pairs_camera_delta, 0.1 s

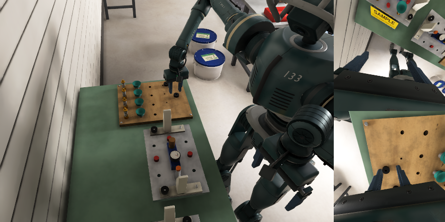R 41 -106 1268, -2 70 71, -94 23 -25, 38. L 252 172 605, -2 70 72, -41 -66 63, 110. Base. Camera 902, 2 -70 -72

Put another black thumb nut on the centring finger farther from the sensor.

R: position x=+7 y=-1 z=+33 rotation rx=-0.2 ry=+4.1 rz=+4.2 | L: position x=+0 y=+0 z=+0 | base forward=+0 left=+0 turn_left=+0.0
